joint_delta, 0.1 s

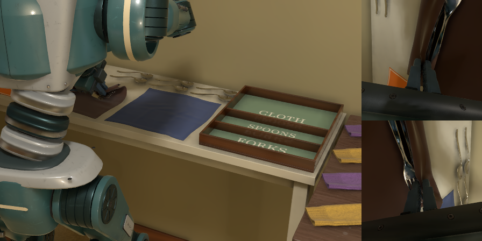R joints 74 5 -111 97 35 -89 29, 449 9 31, 60 -16 -78, 76 -19 62, 6. L joints 49 44 -79 112 24 -62 -28, 484 133 30, 59 -16 -79, -77 20 -61, 6. Torso joints 377. Base. Camera -992 -493 719, 87 16 -46, 18 -98 1

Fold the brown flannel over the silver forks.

R499495494507488487512499 L492509500512479508507499
